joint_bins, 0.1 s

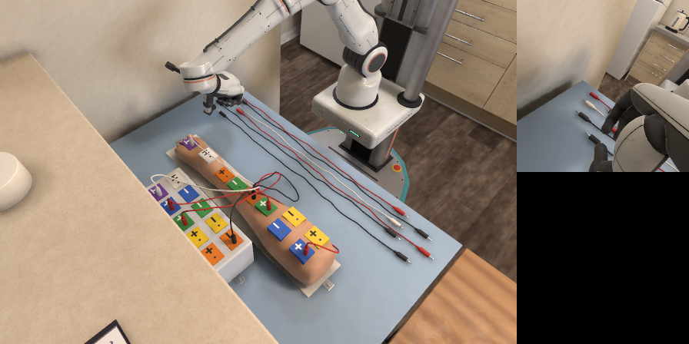R joints 13 29 87 -64 114 126, 529 -242 65, 6 -23 -97, -97 -24 0, 8, tips 24 46 155, 25 88 157, 9 62 105, -14 57 94, -31 55 85. Torso joints 361. Base. Camera 1013 553 860, -39 -48 -79, -74 67 -3

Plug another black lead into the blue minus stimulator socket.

130 134 123 131 132 137 15 128 128 128 128 128 128 128 128 128 128 128 128 128 128 128 128 128 128 128
